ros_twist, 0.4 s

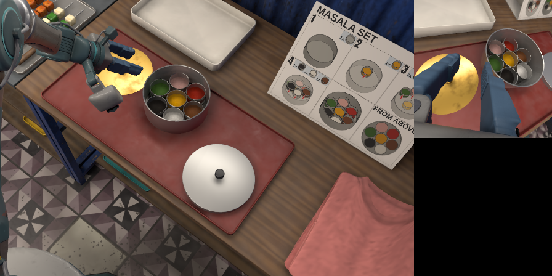R 702 101 106, 49 -51 -70, -72 -70 0, 46. Base. Camera 109 -280 1050, 45 11 -89, 38 -92 7

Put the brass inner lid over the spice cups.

twist: {linear: {x: 0.019, y: 0.107, z: -0.046}, angular: {x: -0.21, y: -0.25, z: 0.63}}
gripper: {position: 0.046}
cmd_vel: {linear: {x: 0.000, y: 0.000}, angular: {z: 0.000}}
